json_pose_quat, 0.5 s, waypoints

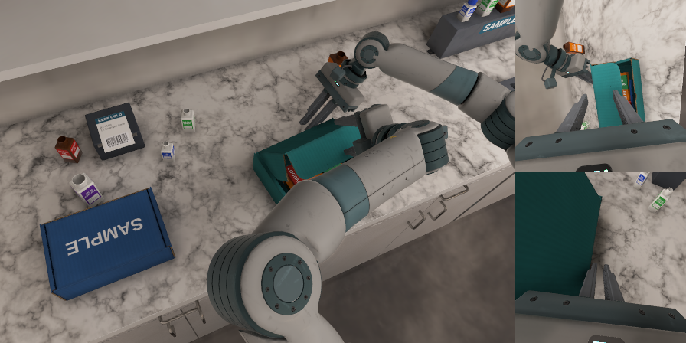R 803 -183 62, 11 46 -88, 99 -8 9, 16. L 652 -139 215, 62 -22 -76, -76 6 -64, 60. Base. Camera 385 333 872, 39 -33 -86, -57 -82 5
{"right": {"position": [0.803, -0.183, 0.062], "rotation": [0.133, -0.704, -0.666, -0.206], "gripper": 0.016}, "left": {"position": [0.652, -0.139, 0.215], "rotation": [0.171, -0.614, 0.708, -0.305], "gripper": 0.060}, "base": [0.000, 0.000, 0.000]}

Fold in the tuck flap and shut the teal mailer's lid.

{"right": {"rotation": [0.133, -0.704, -0.666, -0.207]}, "left": {"position": [0.660, -0.140, 0.181], "rotation": [0.145, -0.625, 0.716, -0.275]}}
